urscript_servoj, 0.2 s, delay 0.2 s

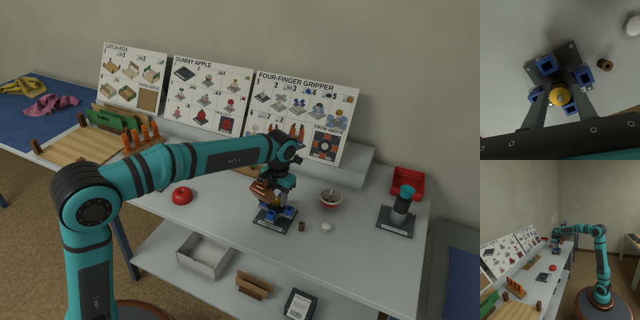R joints -44 8 98 0 74 167, 545 467 89, 0 0 -100, 84 -55 0, 42. Base. Camera 563 -353 891, -13 78 -61, 99 15 -3
servoj([-0.7685, 0.1441, 1.7031, -0.0031, 1.2934, 2.9227])
rq_move(158)
set_base([0.000, 0.000, 0.0000])

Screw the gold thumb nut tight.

servoj([-0.7692, 0.1451, 1.7077, -0.0045, 1.2888, 2.3537])
set_base([0.000, 0.000, 0.0002])
